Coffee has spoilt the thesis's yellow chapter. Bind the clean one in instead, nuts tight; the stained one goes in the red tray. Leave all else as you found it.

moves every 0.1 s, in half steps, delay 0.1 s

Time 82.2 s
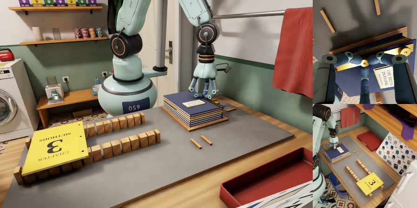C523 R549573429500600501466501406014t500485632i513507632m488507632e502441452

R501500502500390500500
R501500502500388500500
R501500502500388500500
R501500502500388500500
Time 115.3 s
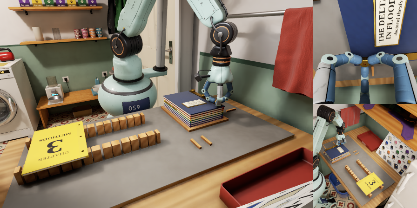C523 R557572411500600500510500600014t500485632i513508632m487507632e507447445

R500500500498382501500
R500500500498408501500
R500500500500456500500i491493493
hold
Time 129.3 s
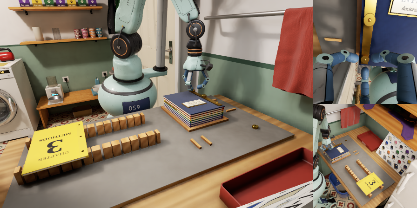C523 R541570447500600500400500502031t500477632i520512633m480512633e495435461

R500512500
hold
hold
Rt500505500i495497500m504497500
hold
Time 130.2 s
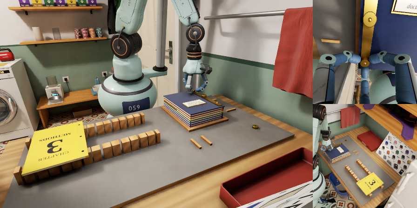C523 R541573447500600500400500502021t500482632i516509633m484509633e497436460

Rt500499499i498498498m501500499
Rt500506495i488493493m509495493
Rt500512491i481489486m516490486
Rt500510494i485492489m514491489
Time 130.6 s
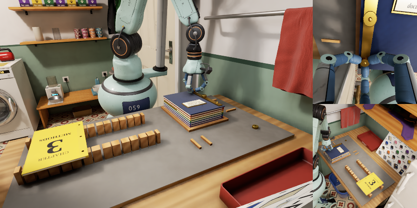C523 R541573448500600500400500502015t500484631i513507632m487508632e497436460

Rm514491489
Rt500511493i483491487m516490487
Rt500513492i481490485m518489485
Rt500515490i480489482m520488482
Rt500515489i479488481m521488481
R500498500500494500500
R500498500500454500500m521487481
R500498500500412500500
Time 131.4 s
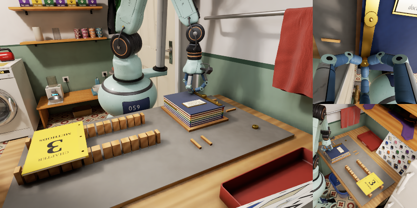C523 R541573447500600500400500496014t500484631i513508631m487507632e497436460

R500498500500394500500t500513491i482488484m520490484
R500498500500390500500t500515489i481485482m524491481
R500500500500390500500i482483481m525493480
R500500500500386500500t500512491i487483485m522498485
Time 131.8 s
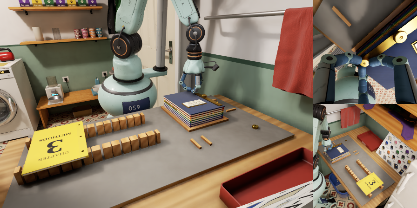C523 R541573447500600500432500427016t500484631i509513631m484501632e497436460

R500498500500386500500t500512492i489480486m522501486
R502498499502390499500t500513491i488477483m523502485
R504498499502390499500t500515489i487474480m523503483
R506498498500388500500i488473480m522505485
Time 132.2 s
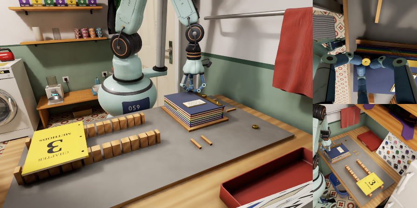C523 R540573448500600500509500400013t500485631i506516631m489497629e497436460

R506498498500388500500t500517488i487470478m523505486
R503500501500524500500t500516489i490481488m519498485
Rt500516491i494485493
Ri492486491m520497484
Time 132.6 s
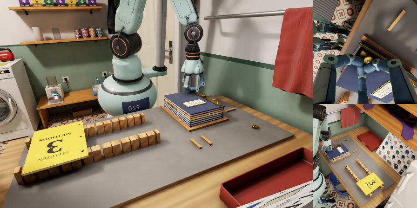C523 R539573448499600500535500406003t500489629i497508624m492496629e496436460

Rt500516490i492485490
Ri491484489m522496483
Rt500516489m522496482
R502502499500500500500i491484488
Rt500517488i491484487
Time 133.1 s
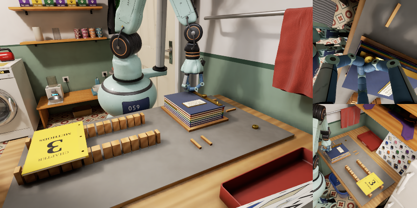C523 R539572448500600500531500405003t500490631i496508626m492496630e496436460

Ri490484486m523495480
R504502499t500517488
R500500500500500500500
Rm524495480
Ri490483485
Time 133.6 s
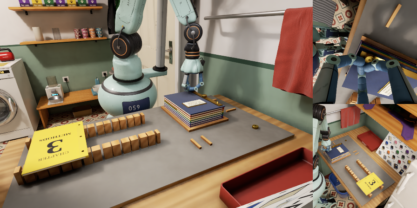C523 R538572448500600499532500405002t500492631i495508627m491496630e495435461

Ri490484484
R500500500500500500500m523496480
Rt500515488
Rt500514487i491484483
Rt500513488m522497480
hold
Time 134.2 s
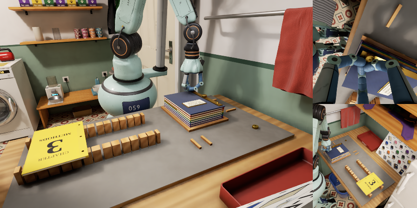C523 R538572448500600499532499405001t500493630i494508628m491497630e495435461

Rt500510490i493489486m517497483
Rt500498497i504496495m504504494
Rt500484502i519505503m488512502
Rt500479505i526509506m482516504
Rt500483504i522509506m484515505
Rt500492501i518506506m493510503
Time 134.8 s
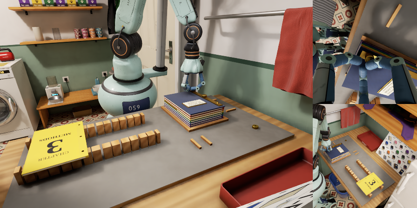C523 R538572448500600499532499405017t500480631i506510627m484506630e495435461

Rt500499500i514503506m500504501
Rt500502500i512501506m502501500
Ri511499506m502499500
Rt500502500i510498506m502498500
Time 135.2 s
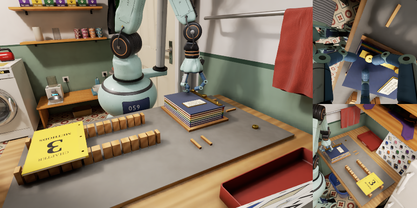C523 R538571448500600499532499405036t500473633i519514629m477515633e494435461

Ri510498507
Rt500501500i509498507
Rt500501500i509498507m501499500
Rt500501500i510498507m501499500
Ri510498507
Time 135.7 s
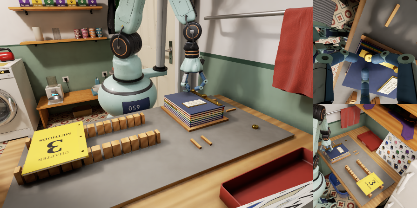C523 R538571448501600499532499405032t500476633i519512631m479513633e494435461

Rt500501500i510497508m501499500
R503500503501502502500
R509488501503504501500i511497507
R513478499501518502500
R509472501501544502500i503501500
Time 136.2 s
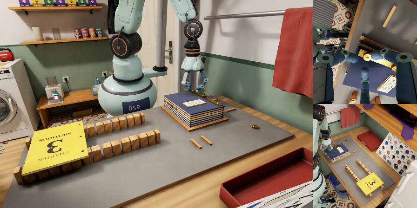C523 R540569448500600500529500404034t500476633i526509638m480512633e493434462

R506474500500570500500i494502496
R504486499500588500500i492502495
R502494499501598502500
R504498499500602500500
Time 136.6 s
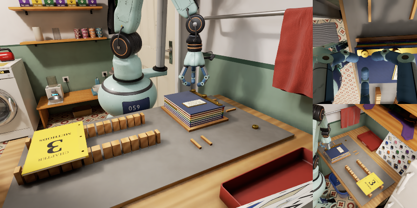C523 R541564447500600500474500403032t500477633i522511634m480512633e490433463

R504500499500604500500
R503500501500602500500
R504500500500600500500
R504500499500594500500
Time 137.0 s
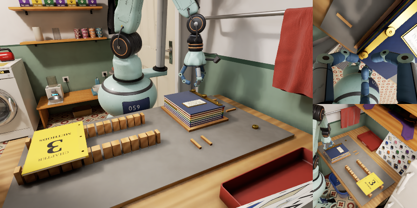C523 R541564447500600500414500449031t500477633i521511633m480512633e490433463

R502500499500580500500
R502500499500558500500
R502500499500534500500
R500500500500516500500
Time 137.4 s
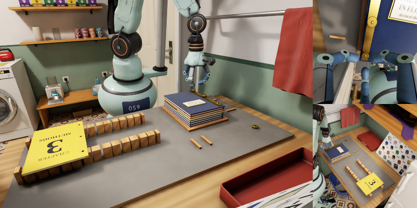C523 R542564447500600500400500499031t500477633i521511633m480512633e491433463

hold
hold
hold
R498514501
R497528503
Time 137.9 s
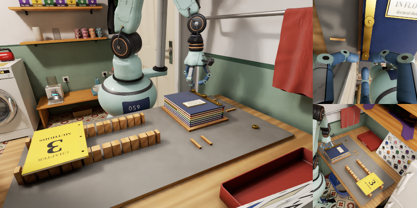C523 R542564447500600500400500503031t500477633i521511633m480512633e491433463

R499530503
R498526501
R498522501
R498518501
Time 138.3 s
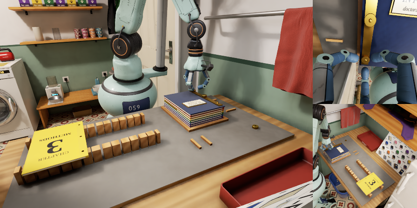C523 R542570448500600500400500503031t500477633i521511633m480512633e495435461

R498512501
R500504500
hold
Rt500504500i495498499m504497500
hold
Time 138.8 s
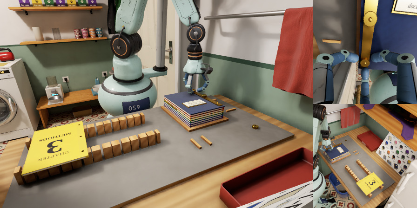C523 R541573448500600500400500503031t500477633i521511633m480512632e497436460

Rt500504500i495498500m504497500
Rt500504500i496498500m504497500
Rt500504500i501500500m504498500
Rt500504500i501500499m504498500
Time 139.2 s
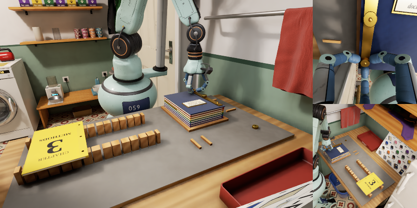C523 R541573448500600500400500503021t500481633i516510633m484509632e497436460

Rt500499500i499499499m501500500
Rt500506495i489493493m509495493
Rt500512491i480488486m517490486
Rt500514489i480488484m519488483
Rt500510493i485492489m515491488
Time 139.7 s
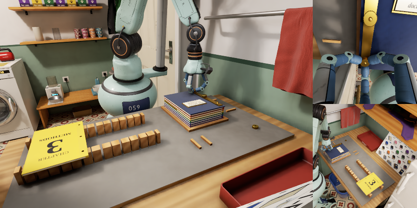C523 R541573448500600500400500503015t500485631i514508631m487508632e497436460

Rt500512492i483491487m517490486
Rt500514490i481490484m519488483
Rt500515489i479488482m521487481
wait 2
R502500499500492500500
R502500499500486500500
R502500499500484500500
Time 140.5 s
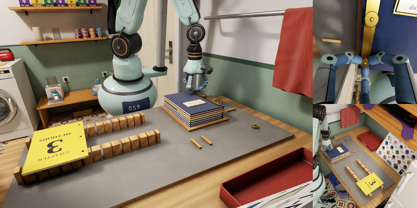C523 R541573448500600500400500499015t500485631i513508631m487507632e497436460

R502500499500482500500
R502500499500482500500
R502500499500482500500
R502500499499482498500
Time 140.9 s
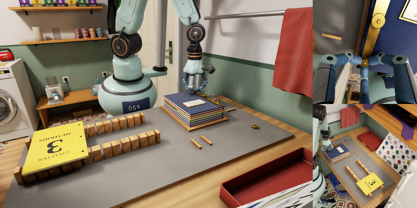C523 R541573448500600500401500486014t500485631i512509631m486506632e497436460

R502500499499482498500
R502500499500482500500
R503500501500482500500i482486483m524490480
R503500501500480500500
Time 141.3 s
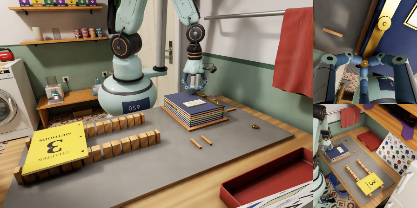C523 R541573448500600500403500474015t500485632i511510631m485505632e497436460

R502500499500480500500
R502500499500480500500
R500500500500480500500
R500500500500480500500i483484482m525492479
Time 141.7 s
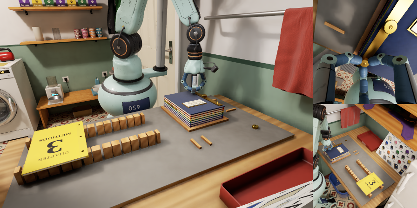C523 R541573448500600500408500461015t500485632i511510631m485505632e497436460

R501500502500482500500
R500500500499482498500
R502500499499480498500
R502500499500480500500
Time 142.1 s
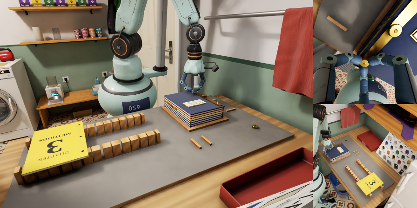C523 R541573448501600500414500449015t500485632i512510631m485505632e497436460

R502500499500482500500
R502500499500482500500
R502500499500482500500i483483482m525493480
R502500499500480500500
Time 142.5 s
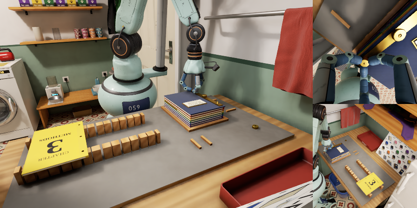C523 R541573448500600500422500438015t500485632i512509631m486505632e497436460

R502500499500480500500
R502500499500482500500
R502500499500482500500
R502500499500482500500
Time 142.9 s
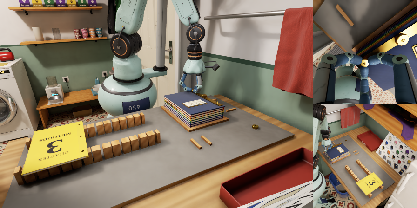C523 R541573448500600500431500428014t500485632i513508632m487506632e497436460

R502500499500482500500
R502500499500482500500
R502500499500482500500
R502500499500482500500
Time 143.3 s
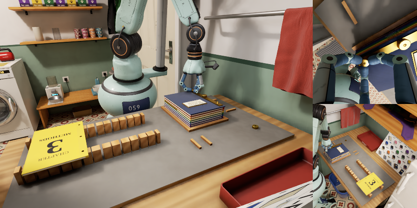C523 R541573448500600500441500419014t500485632i513508632m487506632e497436460

R502500499502482499500
R502500499502482499500
R502500499500482500500
R502500499500482500500
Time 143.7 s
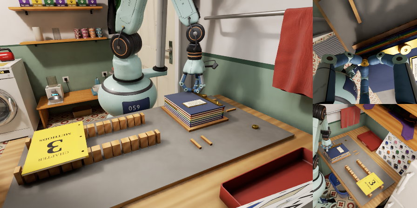C523 R541573448500600500452500412014t500485632i513508632m487506632e497436460

R502500499500474500500
R502500499500442500500
R502500499500408500500
R502500499500390500500
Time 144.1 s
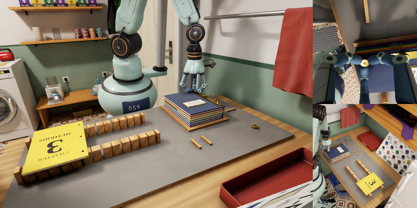C523 R541573448500600500484500401014t500485632i513508632m487506632e497436460

R502500499500386500500
R502500499500386500500
R503500501500386500500
R501500502500386500500
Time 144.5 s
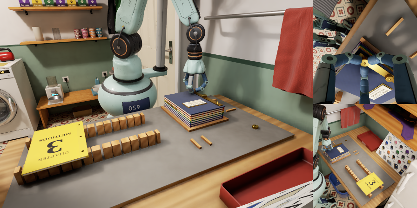C523 R541573447500600500562500422014t500485632i513508632m487506632e497436460

R500500500500386500500t499515489i482483481m524493480
R500500500500384500500
R500500500500386500500t499514490i484484483m522494482
R500500500500388500500t499510493i488486488m518496487
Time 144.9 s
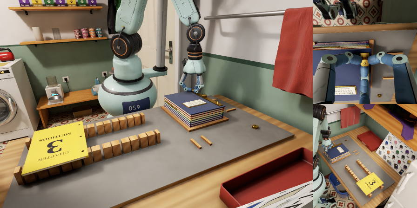C523 R541573448500600500600500495014t500485632i513508632m487507632e497436460

R500500500500386500500t499510493
R500500500498386501500t499510493
R500500500498388501500t499510493i487488487
R500500500500388500500
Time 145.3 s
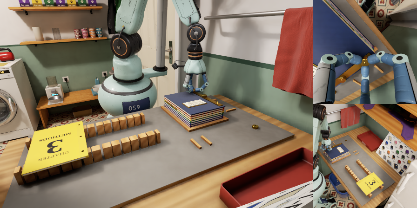C523 R542573448500600500570500572014t500485632i514507632m488508632e497436460

R500500500500386500500
R500500500500388500500t499512492i484487485m518493485
R499498498500388500500t499511493i485488486m517493487
R499498498500390500500t499512491i483487484m519492484
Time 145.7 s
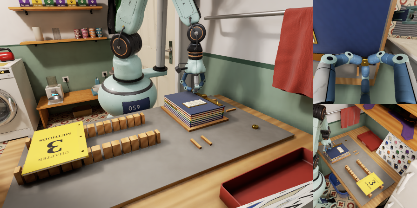C523 R542573448500600500492500600014t500485632i514507632m489508631e498436460

R499498498500388500500t499514490i481486481m521490482
R499498498499386498500t499515489i480485480m521490480
R499498498499396498500t499515490m521490481
R501498497500434500500t499515490
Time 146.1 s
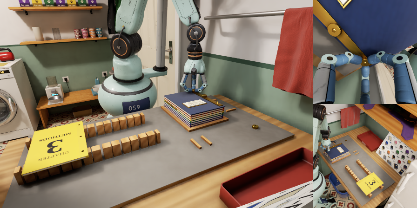C523 R541573448500600500421500561014t500485632i514507632m488508631e497436460

hold
hold
hold
R501498497500500500500t500508495i489492491m512494491
R501496497500496500500t500501500i499500500m501500500
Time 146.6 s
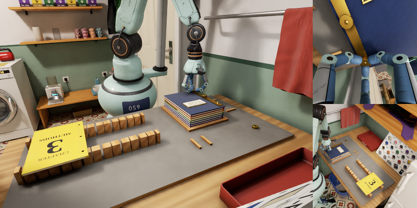C523 R541573448500600500411500545014t500485632i514507632m488508632e497436460

R501494497500524500500t500498500i502501500m498501500
R501496497499574498500t500496500i504502500m497502500
R500498500500606500500
R500500500500616500500
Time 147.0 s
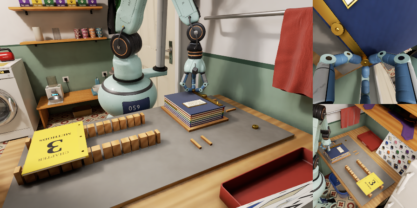C523 R541572448500600500431500573020t500482632i516509632m485510632e497436460

R500500500500618500500t500499500m498501500
R500500500500620500500t500499500
R500500500500618500500i500501501
R500502500500618500500t500499501m498500501
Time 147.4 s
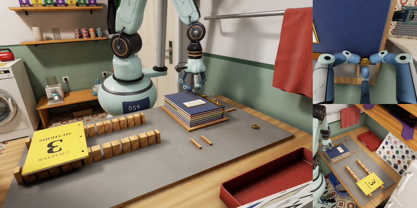C523 R542572448500600500513500599023t500480632i518509632m484511632e497436460

R500500500502618499500
R500500500502618499500
R500500500501618502500
R500500500501618502500
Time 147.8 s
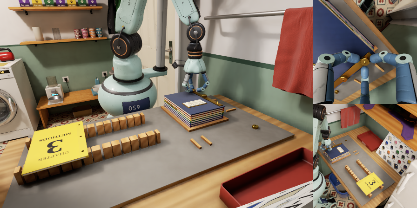C523 R541572448500600500585500552025t500480633i518510633m482510633e497436460

R500500500500620500500
R500500500500620500500
R500500500500620500500
R500500500500618500500
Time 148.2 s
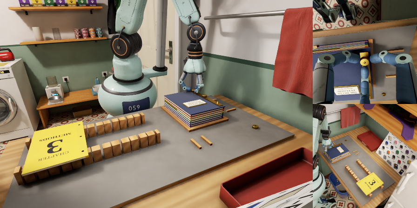C523 R542572448500600500594500466025t500480633i518510633m482510633e497436460

R500500500500618500500
R500500500500620500500
R500500500500620500500
R498500501500620500500
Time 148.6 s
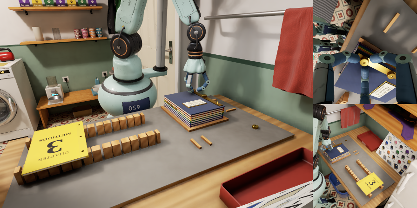C523 R542572448500600500532500405025t500480633i518510633m482510633e497436460

R498500501500618500500
R500500500500618500500
R502500499500620500500
R500500500500620500500
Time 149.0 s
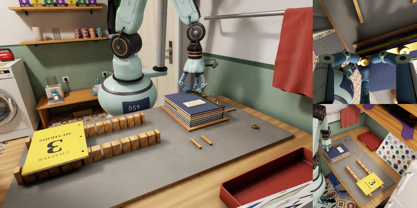C523 R541572448500600500446500416025t500480633i518510633m482510633e497436460

R500500500500616500500
R500502500500618500500
R500502500500592500500t500505500i496497500m505497500
R500502500498546501500
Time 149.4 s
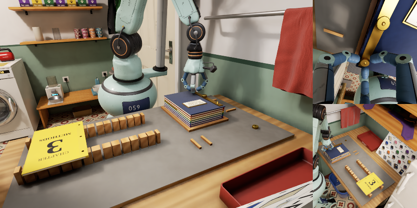C523 R541572448500600500401500486025t500480633i518510633m482510633e497436460

Rt500505500i495497500
Rt500504500i495497500m500500499
Rt500501499i498499498m503498498
R500500500t500503497i494497495m507496495
Rt500505495i492495493m510494493
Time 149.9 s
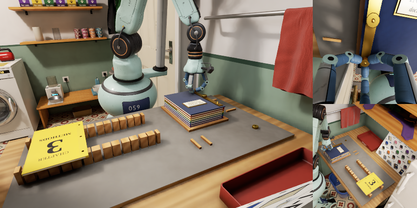C523 R541572447500600499400500497016t500484633i514508633m485509633e497436460

Rt500505496m509494494
R500500500500474500500i492496495m508495495
R500498500500426500500
R500498500500394500500
R500498500502384499500t500505497i493495495m509496495
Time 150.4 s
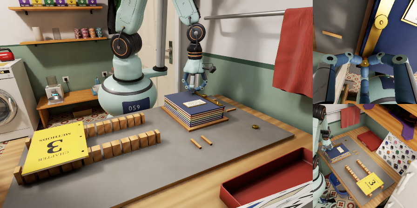C523 R541572448500600499404500472015t500485632i512508632m486507632e497436460

R500498500502384499500t500506496i492494494m511496493
R500500500500382500500t500507496i491493493m512495493
R500500500499380498500m512495492
R500498500500382500500
